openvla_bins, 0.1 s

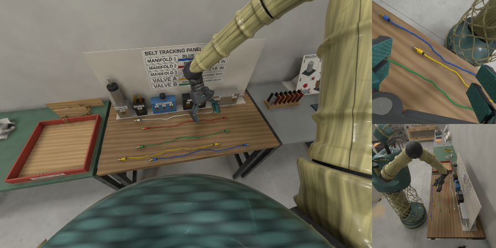R 106 -37 713, 33 85 41, -87 44 -21, 112. Base. Head -3 53. Camera 780, 0 -60 -80

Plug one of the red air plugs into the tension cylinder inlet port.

116 131 132 133 125 127 255 128 128 128 128 128
